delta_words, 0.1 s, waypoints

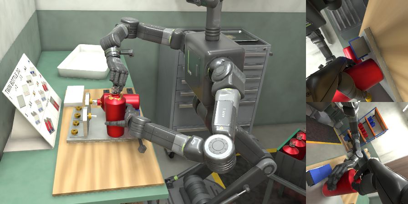R -119 548 1138, -13 91 -39, 56 -26 -78, 2, tips 15 32 124, 16 53 125, 6 44 71, -10 41 63, -21 40 56. L -129 664 1111, -84 29 45, -48 -3 -88, 70, tips 15 1 125, 21 -85 126, 4 -84 126, -13 -84 122, -27 -99 105. Base. Camera 762, 2 46 89, 100 -5 0

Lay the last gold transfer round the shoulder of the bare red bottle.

R right 1 up 8 away 7 tipaway 0 open 5t499497500i499500500m500500500r500500500l500500500 L near 1 cw 1 tipright 1 close 15t500460497i499523497m500512498r500507499l500500500 B500500500
